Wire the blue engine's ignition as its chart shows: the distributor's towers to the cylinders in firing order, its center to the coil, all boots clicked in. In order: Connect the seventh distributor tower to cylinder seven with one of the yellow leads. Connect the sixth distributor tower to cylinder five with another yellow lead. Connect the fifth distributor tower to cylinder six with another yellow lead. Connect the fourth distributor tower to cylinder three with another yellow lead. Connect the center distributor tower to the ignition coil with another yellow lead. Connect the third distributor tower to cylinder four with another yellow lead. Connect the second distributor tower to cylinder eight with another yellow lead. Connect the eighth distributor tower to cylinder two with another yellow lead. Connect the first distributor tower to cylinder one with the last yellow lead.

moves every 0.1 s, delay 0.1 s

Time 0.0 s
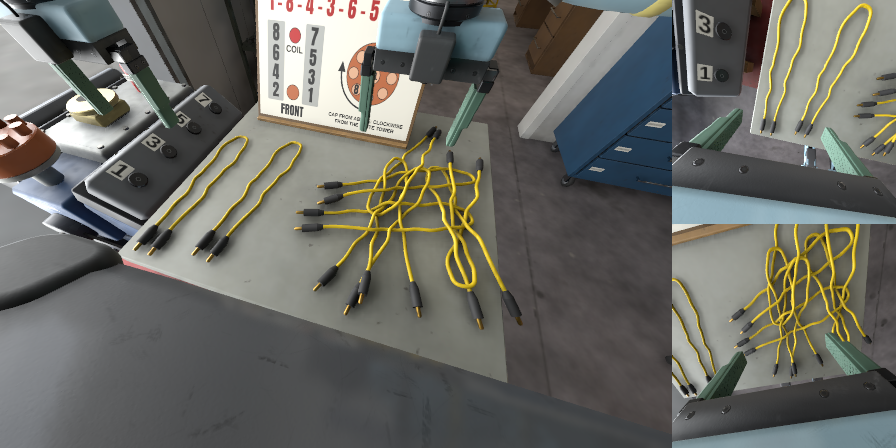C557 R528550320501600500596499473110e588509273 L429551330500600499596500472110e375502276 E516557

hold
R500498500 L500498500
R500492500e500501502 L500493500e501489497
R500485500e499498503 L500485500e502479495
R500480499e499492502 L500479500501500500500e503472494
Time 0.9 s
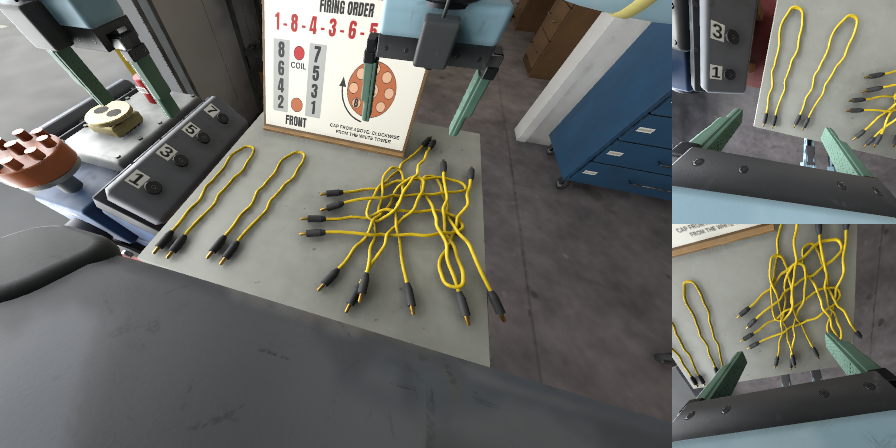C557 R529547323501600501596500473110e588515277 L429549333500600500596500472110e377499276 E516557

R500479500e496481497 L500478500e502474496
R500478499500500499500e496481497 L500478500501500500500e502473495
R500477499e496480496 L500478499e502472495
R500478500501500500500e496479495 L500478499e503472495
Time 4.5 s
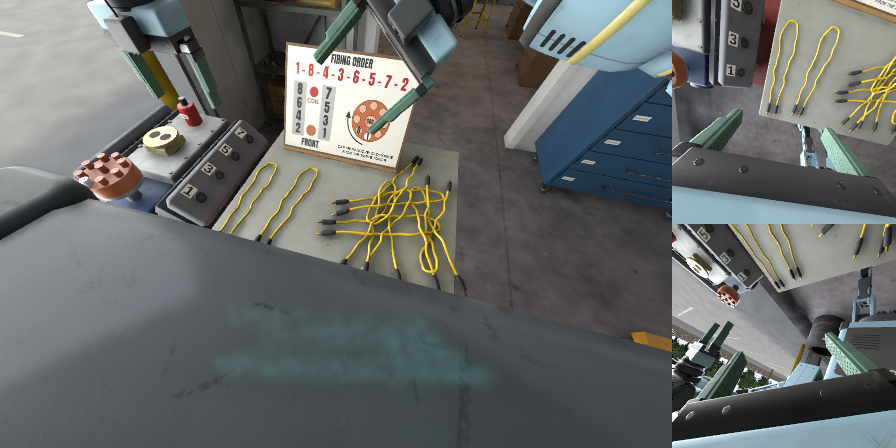C557 R504541330425563480560553440110e596525286 L435557354500600499596500472110e390495292 E516557

R487464500481512523500e511504496
R491460503480513523500e512503495
R496459508478514522500e512504495
R500460512476514522500e511505495
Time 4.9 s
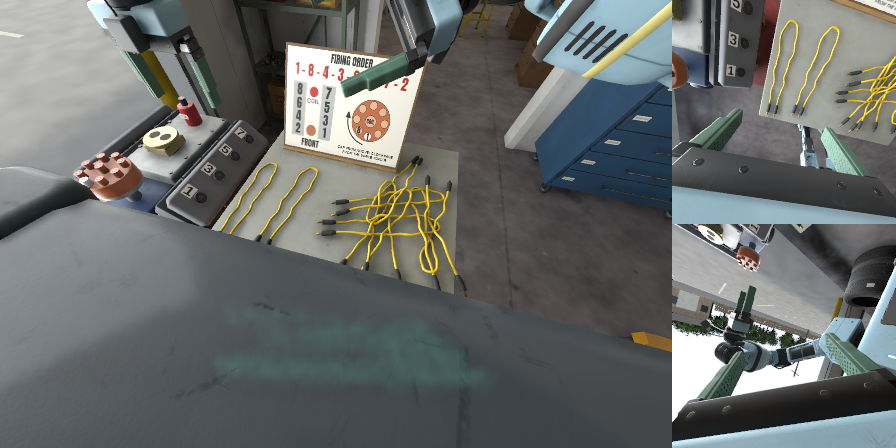C557 R499524330406528483529547417110e601525283 L435557353500600499596500472110e389495292 E516557

R505460517474514523500e511504495
R510463522472514522500e512504494
R515469526471514521500e512505494
R520472529470514521500e512504493
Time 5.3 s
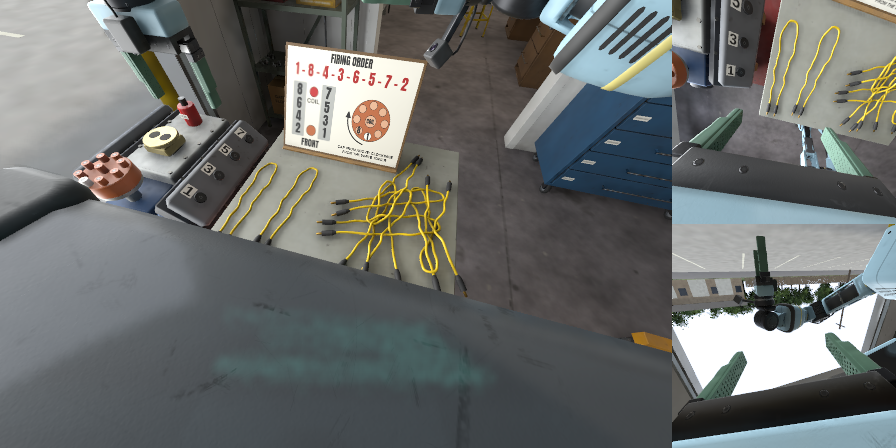C557 R502508338400492500499513401110e605527281 L435557353500600499596500472110e389495292 E516557

R524478532468514520500e512504492
R527487535467514519500e512505493
R529493535466513519500e512504493
R533499536464513519500e512504492
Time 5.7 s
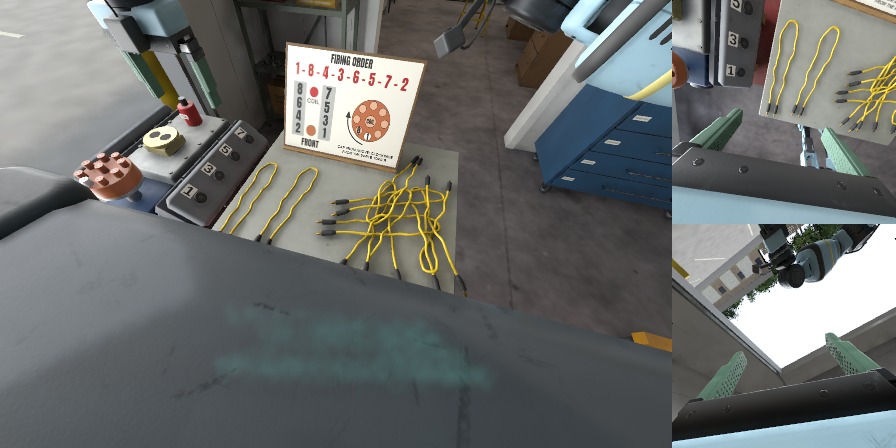C557 R512500352409471529482463409110e610528278 L435557353500600499596500472110e389495292 E516557

R535503536462512519500e511503492
R536509534462512519500e510502492
R535518530461511518500
R533522524461510518500
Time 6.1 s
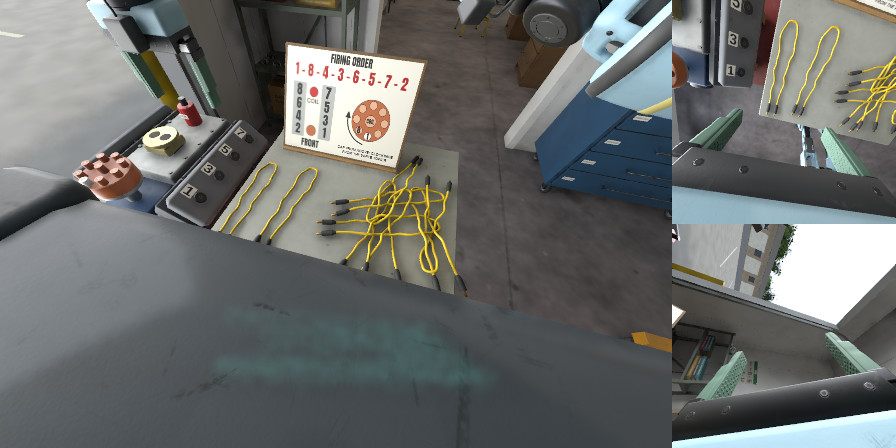C557 R527503368425474561487416448110e615529274 L435557353500600499596500472110e389495292 E516557

R531527518461509517500
R527533512461508516500e509500492
R523534505463507516500
R519538498463505515500
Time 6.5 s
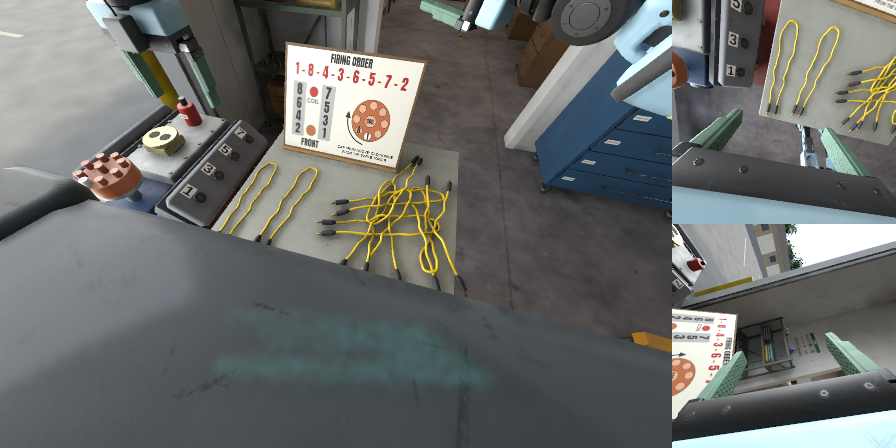C557 R540515374438499578508400504110e619529271 L435557353500600499596500472110e389495292 E516557

R520535492464505514500
R521534485466505511500
R521534481468504509500
R520529477471502507500
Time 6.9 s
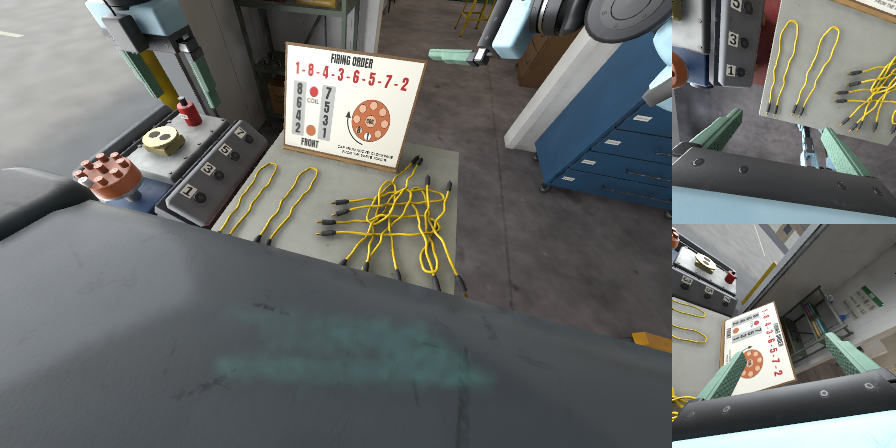C557 R549530370441528576528419552110e623530266 L435557353500600499596500472110e389495292 E516557

R517525474473501506500e510508489
R514521471475500506500
R511518470477499506500
R510515470479498505500
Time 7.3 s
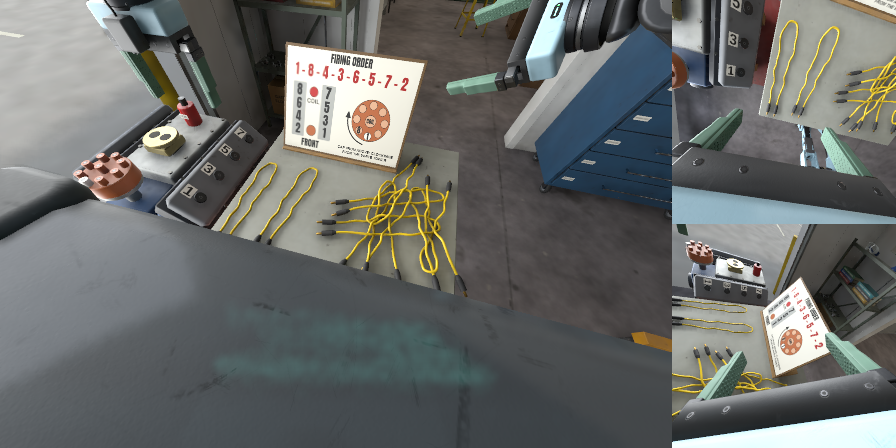C557 R556541359438550561535448578110e628533262 L435557353500600499596500472110e389495292 E516557

R508511470480497504500
R507508470482496504500
R506507472484496504500
R505505474486496503500
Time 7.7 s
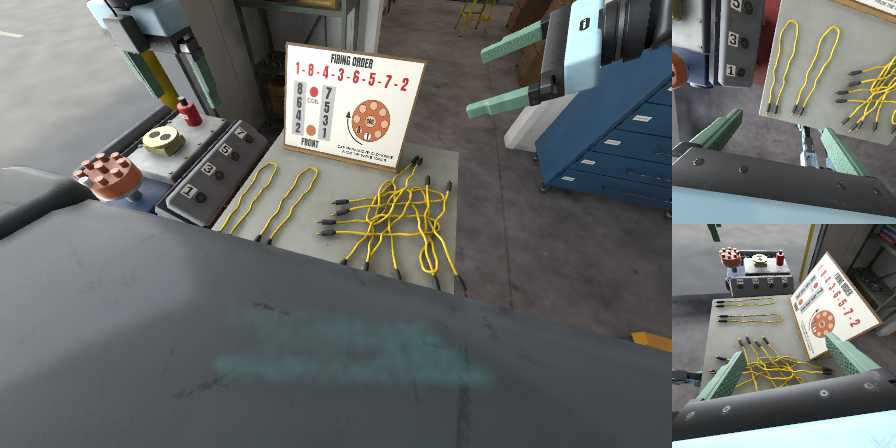C557 R559546345432560542534475591110e631534257 L435557353500600499596500472110e389495292 E516557

R504503477488497502500
R504502479489497502500
R503501482491497502500
R503500485493497502500
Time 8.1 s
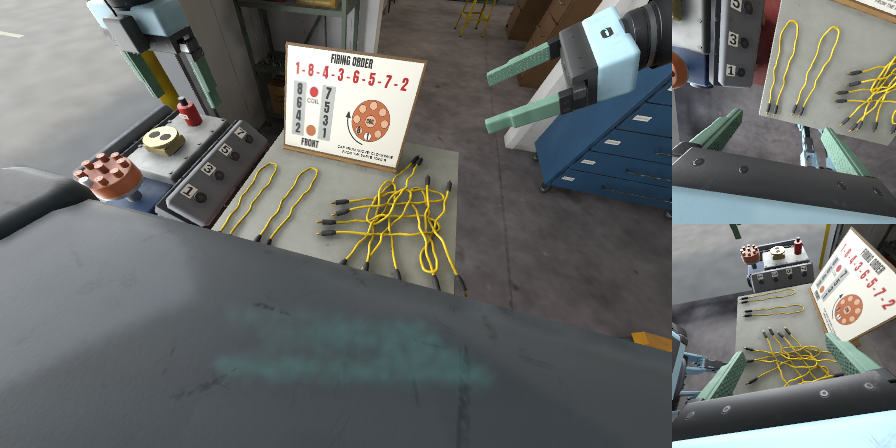C557 R561547336428564528531493595110e633535254 L435557353500600499596500472110e389495292 E516557

R502500489495498502500
R501500493497499501500
R500499496498499500500
hold
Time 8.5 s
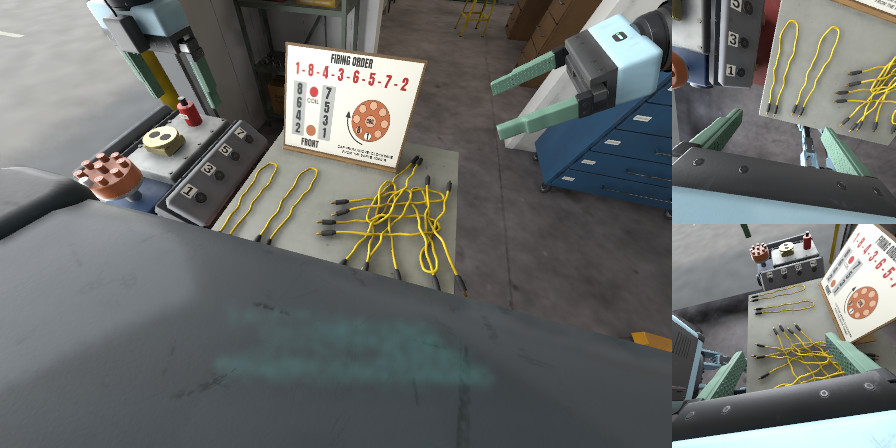C557 R562547331426564522528500596110e634535253 L435557353500600499596500472110e389495292 E516557

R500500500
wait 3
L499500500
L497499500500499500500
L495497499
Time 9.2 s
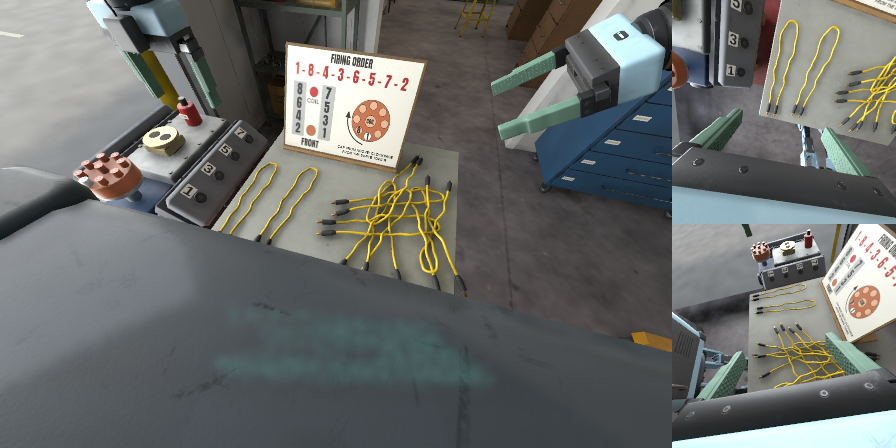C557 R562547331427564521528500596110e634535253 L435557353500600499596500472110e389495292 E516557

L492496499501498499500
L490496499501497498500
L487495498501496498500
L485494497502495498500e490502489
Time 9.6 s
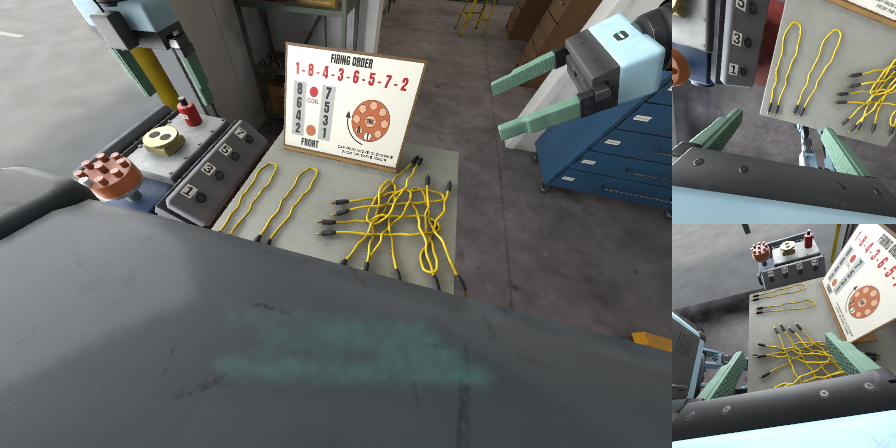C557 R562547331426564521528500596110e634535253 L432556353502600500597498475110e387496290 E516557

L484494496502495498500e488503486
L483494496502494497500e487505486
L481494495502494496500
L481494495502494496500
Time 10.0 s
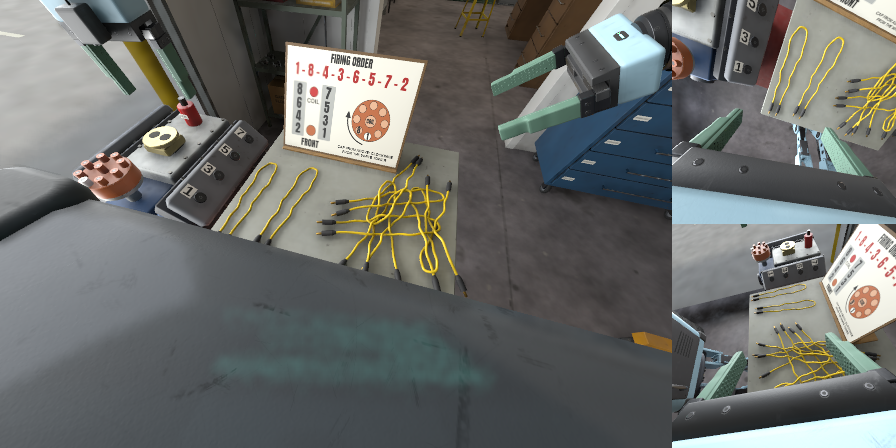C557 R562547331426564521528500596110e634535253 L425553351505600503598495483110e381498284 E516557

L481496494501493496500
L482497493501493495500e485513485
L483498493501494494500e484515484
L485500492501495493500e483519484
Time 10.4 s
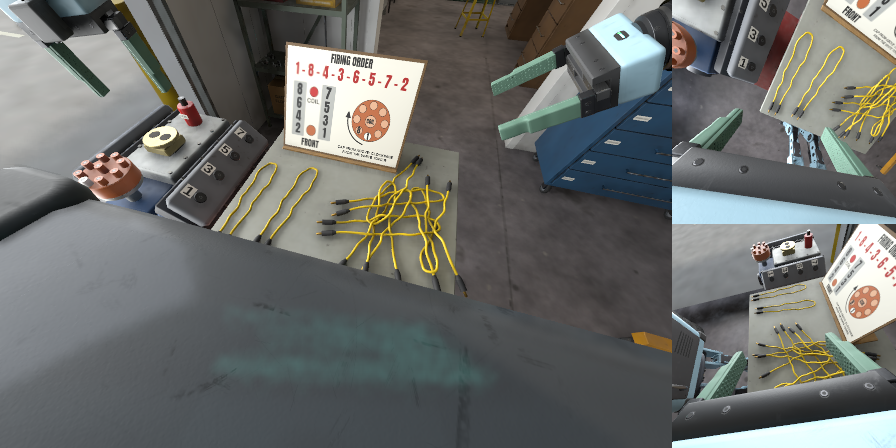C557 R562547331426564521528500596110e634535253 L417551349512599506599489492110e374504278 E516557

L486501493501495493500e484522487
L489504493501495493500e486524490
L493504494501496492500e487526491
L496505495500497492500
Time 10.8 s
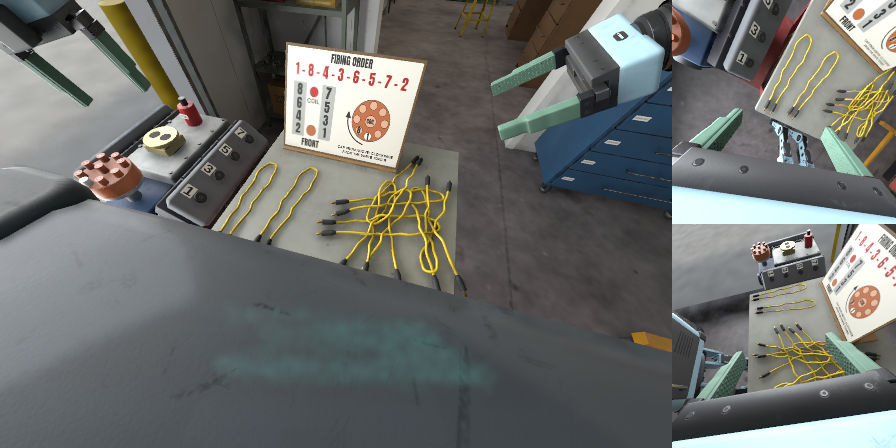C557 R562547331426564521528500596110e634535253 L412552346522597509598478500110e367513272 E516557

L500506495500498492500
L504507497500499492500
L508508499500500491500e495531505
L512510500499502492500e497534509
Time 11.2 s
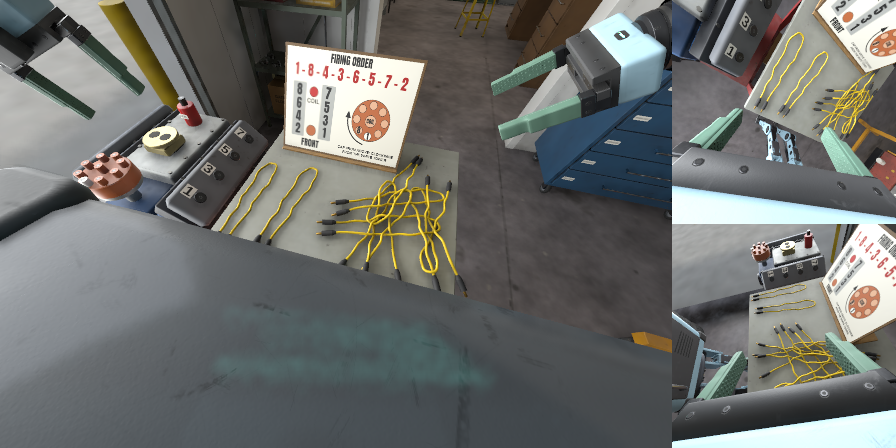C557 R562547331427564521528500596110e634535253 L411554344534594511594466503110e363525270 E516557

L516512501499504493500e501531513
L521514503499506494500e503531515
Re501504503 L525513505500507495500e506529520
L529513505500508496500e510526524
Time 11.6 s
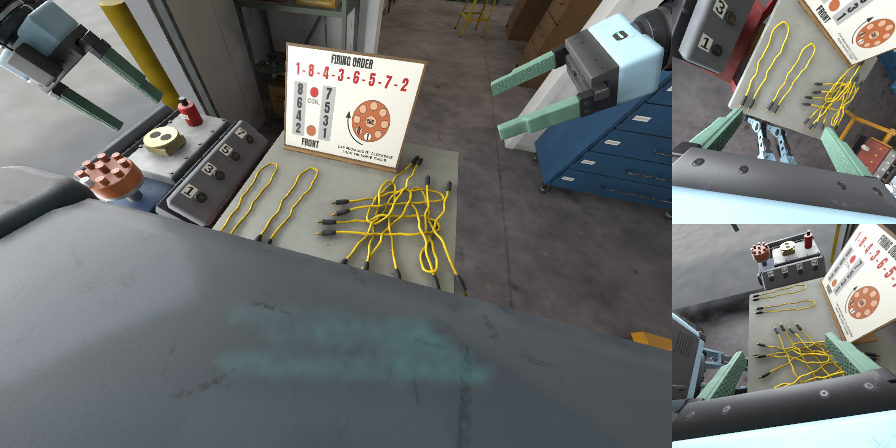C557 R562546331426564522528500596110e634535253 L418559344544589508590456498110e363539276 E516557

L535505506502510497500e512520525
L538510505500511498500e515517528
L538506505501512499500e518513531
L538499504503512500500e519508529
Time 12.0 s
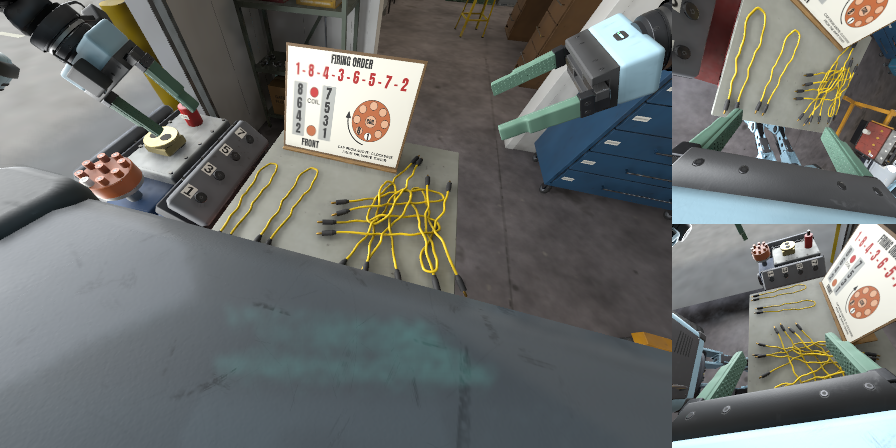C557 R562548331427565521528500596110e634536253 L432564347549587501586452486110e368548287 E516557

L539498502503512501500e520504529
L539495500504512503500e521498528
L538494500504511504500e522495528
L536491499505511504500e522491525
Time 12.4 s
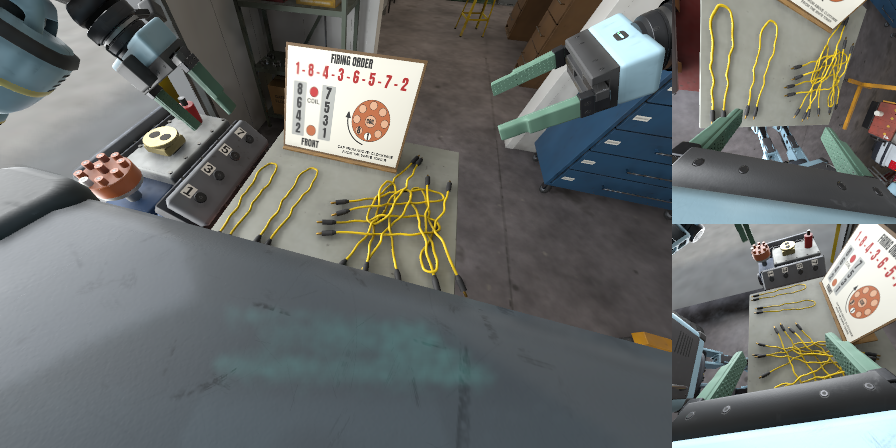C557 R562547331427564521528500596110e634536253 L449563347547588496583455468110e377550299 E516557

L534493498505511505500e523489524
L532490497506510506500e523485522
L530491496506510507500e522484520
L527490495506509507500e521482517
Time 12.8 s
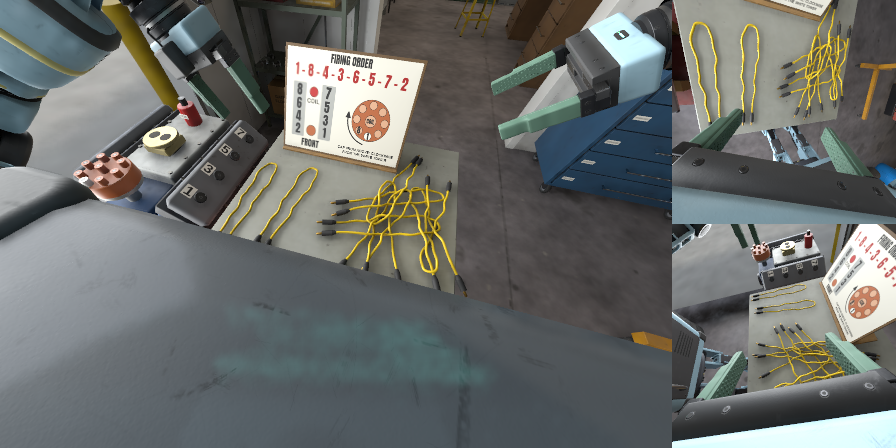C557 R562547331427564521528500596110e634536253 L464559347539592496580464452110e387545310 E516557

L524490496506508507500e520481514
L521491496507507507500e518481511
L519492496507507507500e517482510
L517492496506506506500e516482508
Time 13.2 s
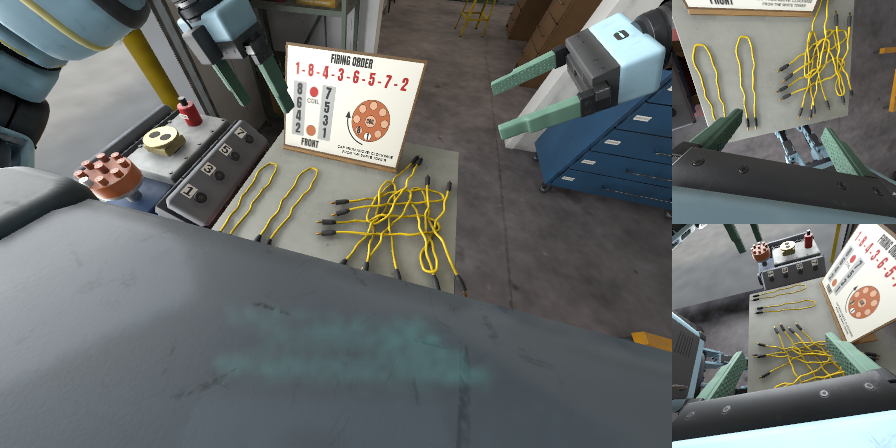C557 R562547331427564521528500596110e634536253 L475555345529596501576478439110e396537316 E516557

L514492497505505506500e514483506
L511492497505504506500e512483504
L509495497505503505500e512486504
L508495497504503504500e508488502
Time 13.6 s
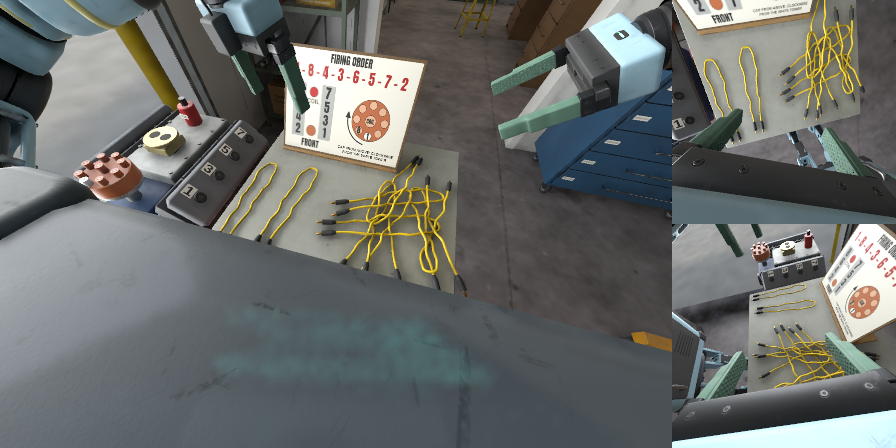C557 R562547331427564521528500596110e634536253 L481552343520598507572491432110e402530319 E516557

L507495498503503503500e508490502
L505496499503502503500e506492501
L503498500502501502500e504495501
L502499500501500501500
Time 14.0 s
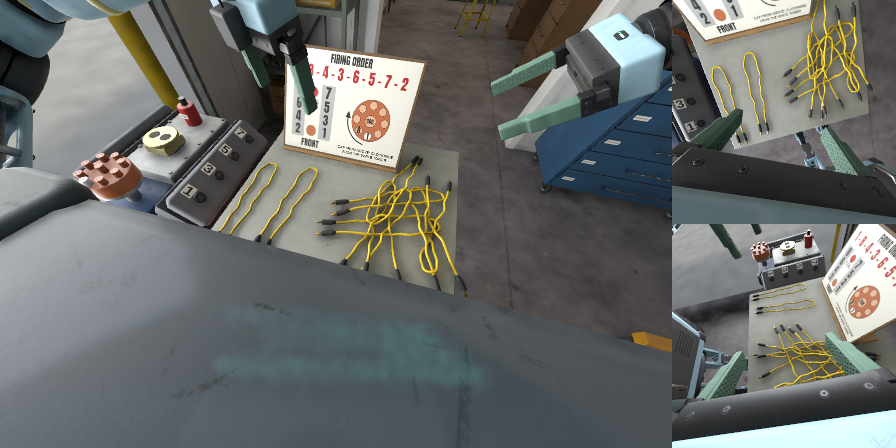C557 R562547331427564521528500596110e634536253 L484550342515598512570498428110e406525320 E516557

hold
L500499500
hold
hold
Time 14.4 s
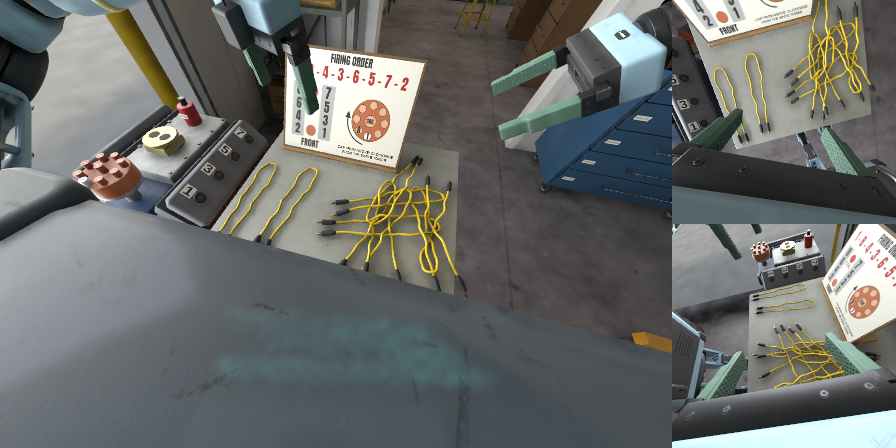C557 R562547331427564521528500596110e634535253 L484549342514598513570500428110e407524320 E516557

E499500
E484495
E460487
E440479
E438479
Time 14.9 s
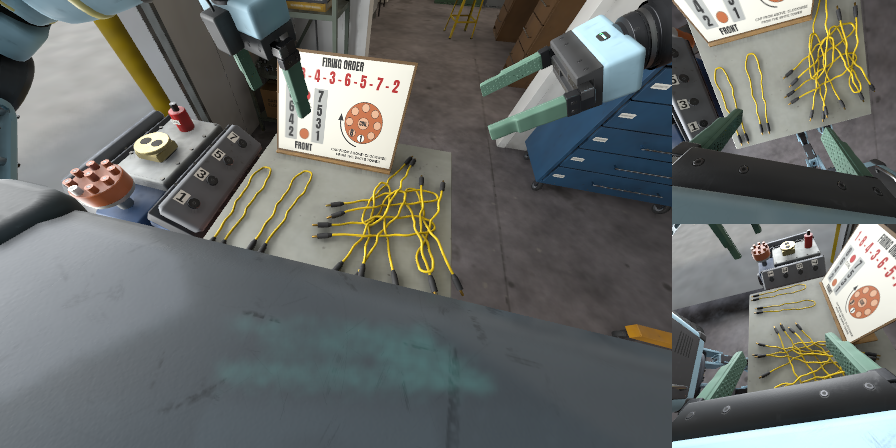C556 R556547334425564517522500597110e633536260 L478550341513598514574500433110e402524314 E513556

E457485
hold
hold
hold
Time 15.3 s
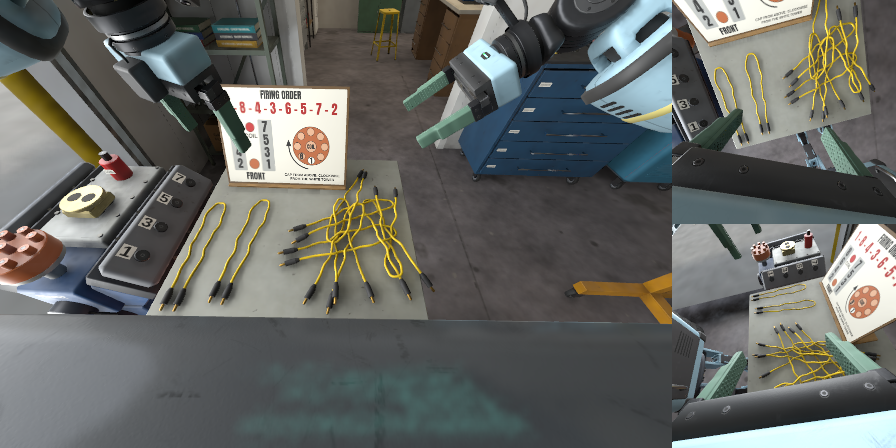C552 R534548342424564501501500600110e624537286 L456551332510598516586500450110e387526290 E500552

hold
hold
hold
R498500499500503497460 L504500502502504499490
R496501499500508493460 L508500506505509497500
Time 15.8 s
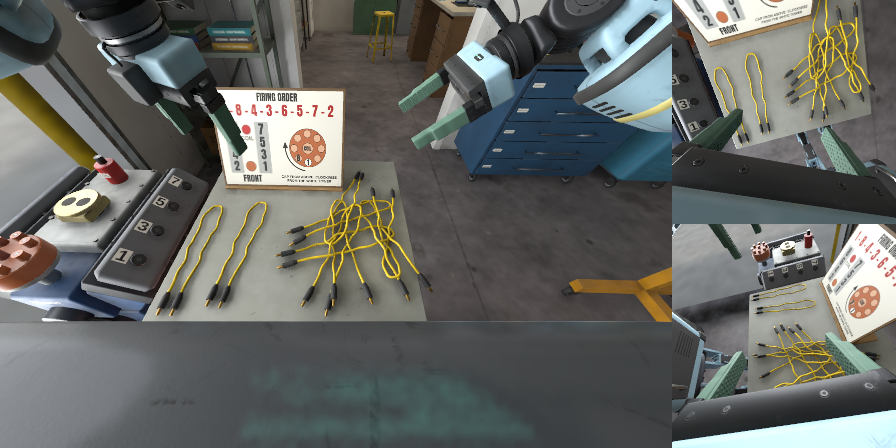C551 R533549342424565501501500600110e624537287 L455551332510598516586500450108e386526289 E500552

R493502498499513488460 L514499511508515495500
R491503497497518484468 L520499515510520492500
R490502496496521482500 L524498517512524490500
R490502496495522481500 L525498517511525488500
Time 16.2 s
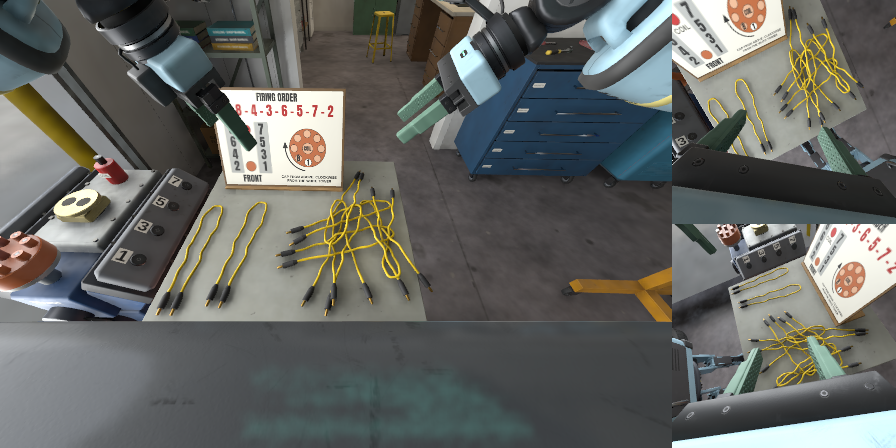C551 R530550341439578514523501597060e622530287 L462551337524594524571500430100e386529290 E500552

R489502494493522480500e472464510 L526498516510525487500
R489502493491522481500e466464511 L526498516509525486500
R490501493489522482500 L526497515508525485500
R490502492488522483500 L525498514506525484500
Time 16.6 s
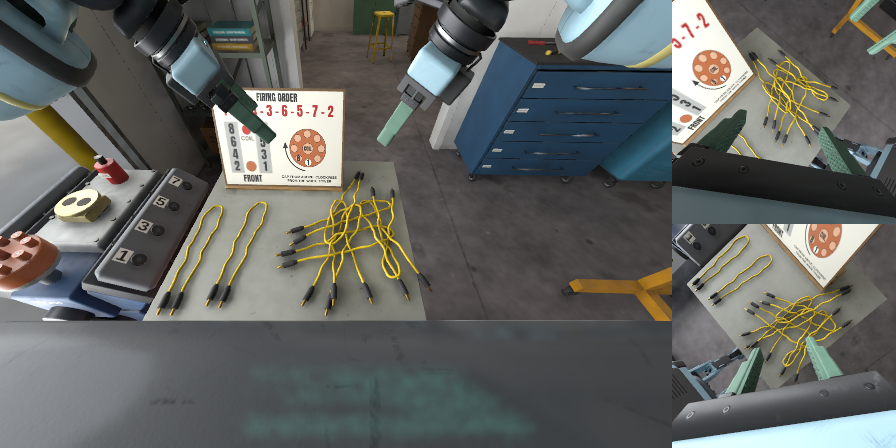C551 R525551339470593519553500585060e611516292 L474550344551583522540500408100e387536292 E500552

R490500491487522485500 L525497513505524484500
R490500491488520487500 L522498512504522485500e516516512
R492501493490515491500 L517498508502517489500
R495500495493510494500 L511499505501511493500
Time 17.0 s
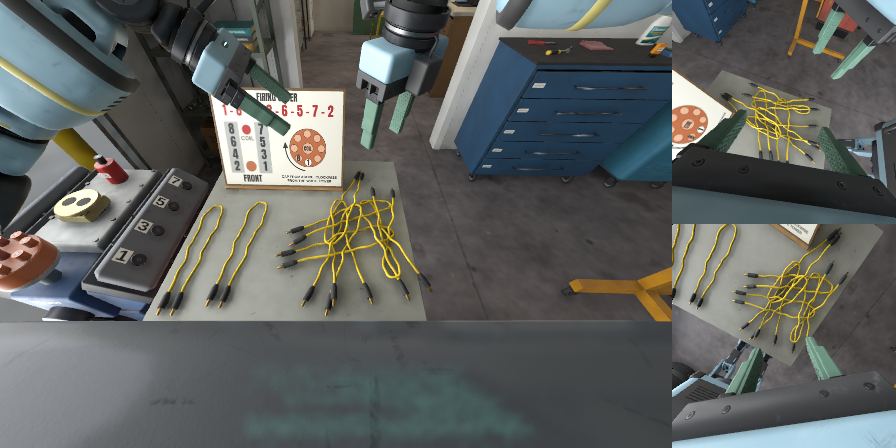C551 R521551335495600506577500564060e594507296 L484549349573568505507500400100e393545297 E500552

L506499502501506497500
R500500499499501499500 L502500500500502499500
hold
hold
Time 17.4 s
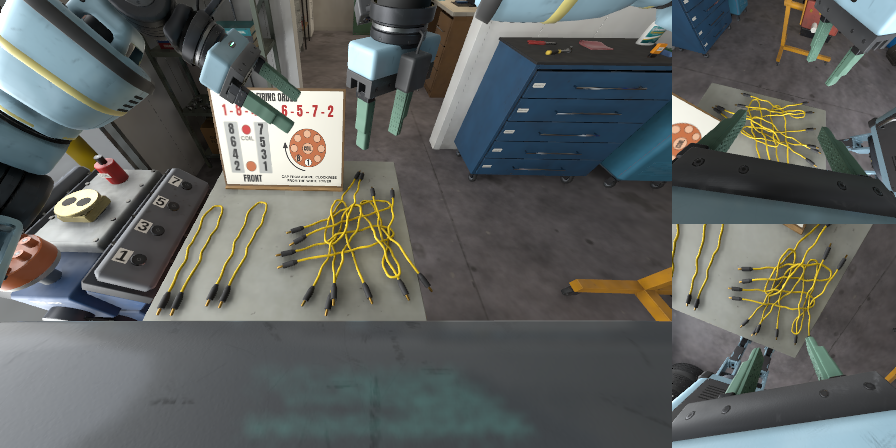C551 R520551334499600502581500559060e589506298 L486548350577564500499500400100e397547299 E500552

R499500500
B500502500
B499505500
B498509500
B497513499
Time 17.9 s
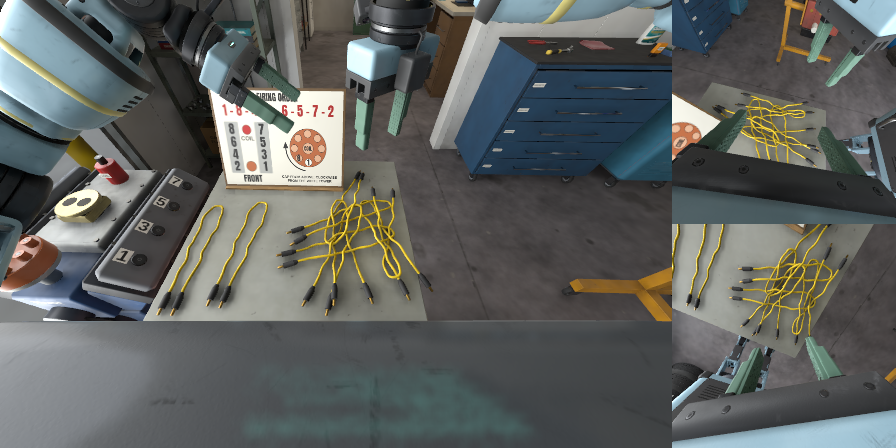C551 R520551334499600502580500559060e588506298 L486549350577564500499500400100e396547299 E500552

B497517499
B497520499
B496523499
B495526499
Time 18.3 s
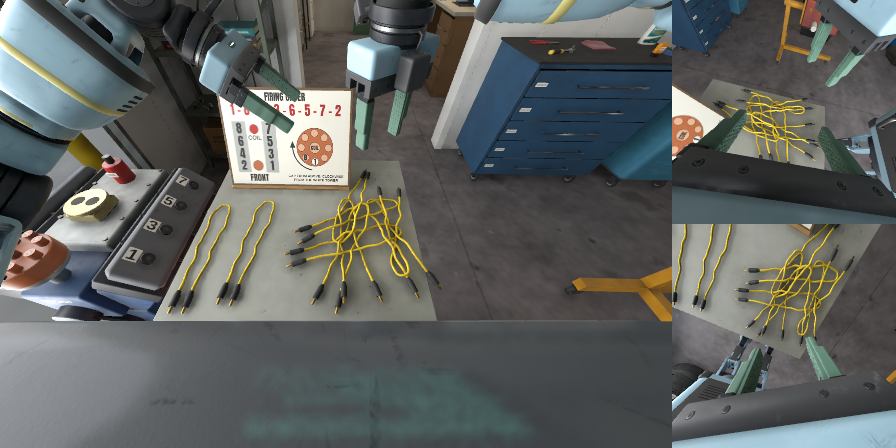C551 R520551334499600502580500559060e589506298 L486548350577564500499500400100e396547299 E500552

B494529499
B494532499
B494534499
B494535499
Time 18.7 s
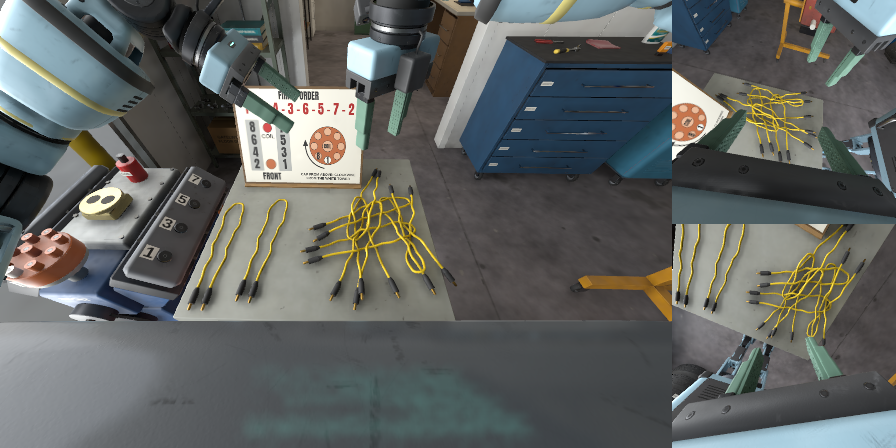C551 R520551334499600502580500559060e589506298 L486548350577564500499500400100e396547299 E500552

B493537499
B493538499
B493539498
B493539498
